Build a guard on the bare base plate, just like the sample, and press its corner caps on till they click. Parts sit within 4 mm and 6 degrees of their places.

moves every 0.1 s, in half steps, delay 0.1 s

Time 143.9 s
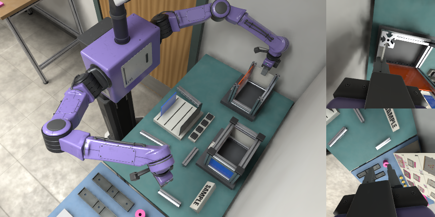C558 R505738318500600500553500415038e424686339 L649774481500600500438500421003e576697515

hold
hold
L499494499
L499476499
L497450500
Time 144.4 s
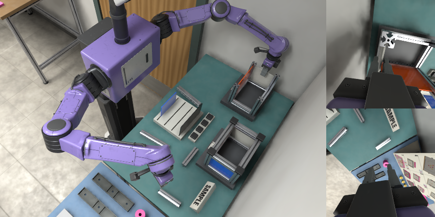C558 R505738318500600500553500415038e424686339 L649774481500600500438500421017e576697515

L499420501
L499400501
L500388500
L499384499
L500386500
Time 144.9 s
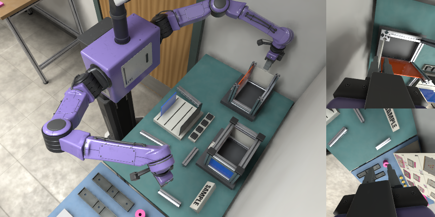C558 R505738318500600500553500415038e424686339 L649756481500600500438500421017e574689516

L500394500501500501513e491472489
L500412500
L499434499
L500462500
hold
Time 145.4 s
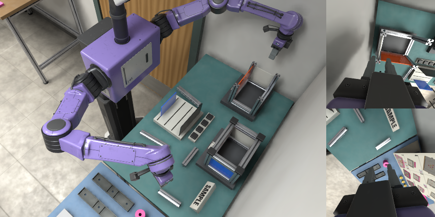C558 R505738318500600500553500415038e424686339 L649737481500600500438500421030e572684514

hold
hold
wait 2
L499500499
L493502490500502500500
L484510471501508501500
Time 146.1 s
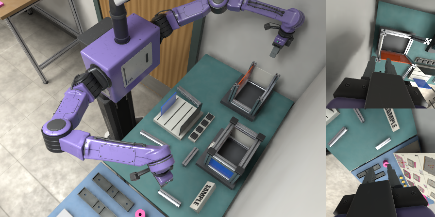C558 R505738318500600500553500415038e424686339 L649736481500600500438500421030e572684514

L468518444506516503500e501498487
L449530412509524506500e501498476
L425538382511532505500e502498472
L398548362513542507500e501496465
L368556349516550507500e501496459
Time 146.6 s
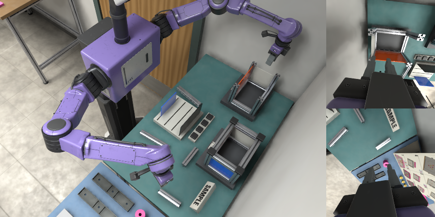C558 R505738318500600500553500415038e424686339 L640741465498600506427502431030e573683509

L335564345516558507500e501496450
L307566349517564505500e499496446
L280568362517570505500e498498442
L258568385514572505500e498500439
L244566413514576505500e495502439
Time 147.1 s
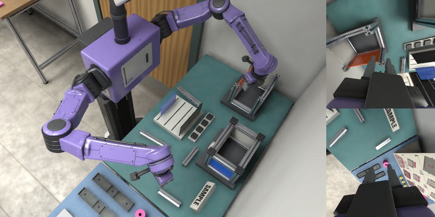C558 R505738318500600500553500415038e424686339 L604755434499598519405505469030e572682498

L239560447511578505500e493504441
L244552480509578506500e492506442
L255544508506574506500e492508445
L277536532503570506500e491508449
L303528551503566506500e491508452
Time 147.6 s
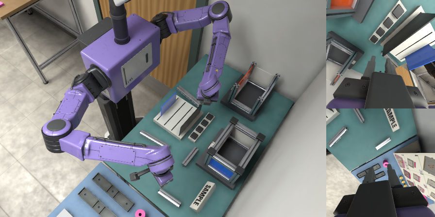C558 R505738318500600500553500415038e424686339 L552766426510596524403504523030e571683486

L333522561500558506500e491508461
L364516563500550506500e494508466
L396512558500540506500e495510473
L426506548500530506500
L455504532500518506500
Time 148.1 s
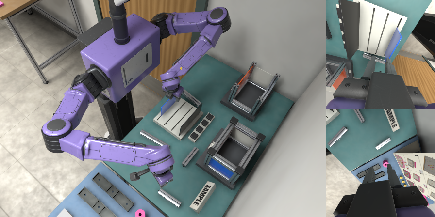C558 R505738318500600500553500415038e424686339 L520770437516597520419502558030e569684478

L478502517
hold
hold
hold
L500516500
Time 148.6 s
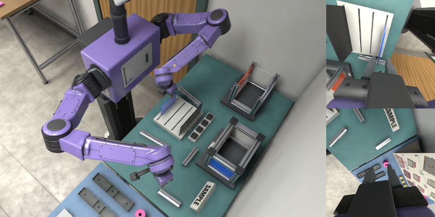C558 R505738318500600500553500415038e424686339 L516771440515597519422500563030e569685478

L500532497500502500500
L500548497e504534479
L501556499e504536479
L500552500e504538482
L500544500e501528484
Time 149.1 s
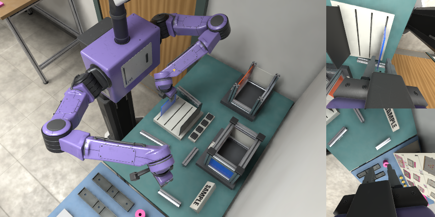C558 R505738318500600500553500415038e424686339 L516779440515597519423500563030e569690474

L500528500e501520490
Le500512494
hold
hold
hold
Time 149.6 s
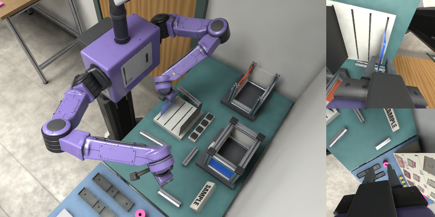C558 R505738318500600500553500415038e424686339 L516783440515597519423500563030e570693473

L500500500500500500470
hold
hold
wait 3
L500478500
L500456500
